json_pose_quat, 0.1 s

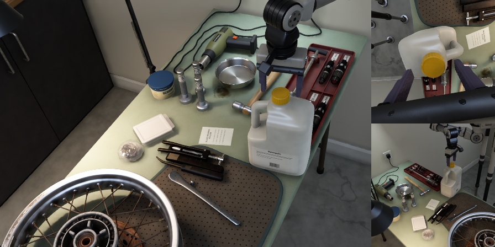R 480 306 286, 1 0 -100, 58 82 0, 77. Camera -254 632 1031, 69 -6 -72, -25 -96 -15
{"arm": {"position": [0.480, 0.306, 0.286], "rotation": [0.004, 0.303, 0.953, 0.000], "gripper": 0.077}}

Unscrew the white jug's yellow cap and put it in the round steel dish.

{"arm": {"position": [0.480, 0.306, 0.293], "rotation": [0.004, 0.367, 0.930, -0.001]}}
